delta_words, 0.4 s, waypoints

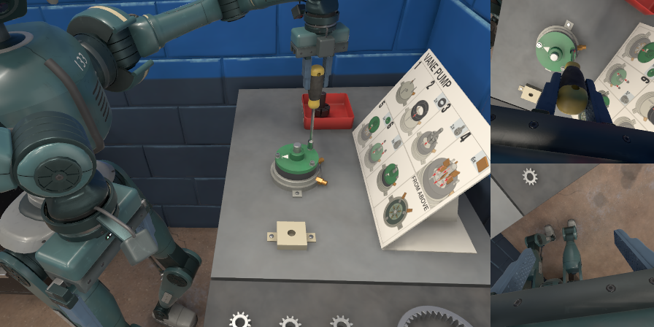R -180 391 233, 0 100 0, -37 0 -93, 110. L 139 378 705, 0 100 0, 98 0 20, 32. Base. Camera 636, -4 66 75, 100 6 0

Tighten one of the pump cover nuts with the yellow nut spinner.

R right 0 L left 1 down 1 near 1 cw 19 close 32 B500500500
